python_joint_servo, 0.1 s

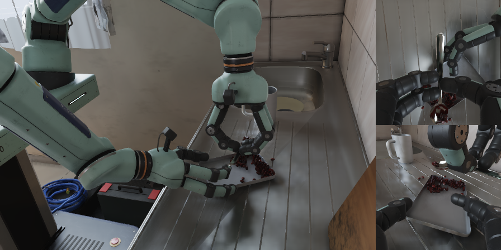R joints 17 59 12 115 123 48 -126, 695 -37 33, 63 64 -43, 72 -70 1, 86, tips 0 -59 176, 15 31 176, -15 67 177. L joints -35 72 -38 56 7 72 -15, 762 -43 94, 3 -14 -99, -100 2 -4, 0, tips 0 14 159, 15 -8 160, -15 -8 160. Torso joints 541. Camera 865 -605 469, -32 82 -47, 94 31 -11
right.servo_j([0.294, 1.037, 0.203, 2.013, 2.145, 0.840, -2.204])
right.gripper.move(0.086)
right.move_thumb(0.000, -0.059, 0.176)
right.move_index(0.015, 0.031, 0.176)
right.move_middle(-0.015, 0.067, 0.177)
left.servo_j([-0.605, 1.258, -0.661, 0.973, 0.130, 1.249, -0.264])
left.gripper.move(0.000)
left.move_thumb(0.000, 0.014, 0.159)
left.move_index(0.015, -0.008, 0.160)
left.move_middle(-0.015, -0.008, 0.160)
torso.move(0.541)

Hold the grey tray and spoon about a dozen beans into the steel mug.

right.servo_j([0.296, 1.037, 0.204, 2.012, 2.143, 0.838, -2.199])
right.gripper.move(0.071)
right.move_thumb(0.000, -0.037, 0.174)
right.move_index(0.015, 0.032, 0.176)
right.move_middle(-0.015, 0.029, 0.175)
left.servo_j([-0.605, 1.258, -0.661, 0.974, 0.129, 1.249, -0.264])
left.move_thumb(0.000, 0.011, 0.158)
left.move_index(0.015, -0.007, 0.160)
left.move_middle(-0.015, -0.005, 0.158)
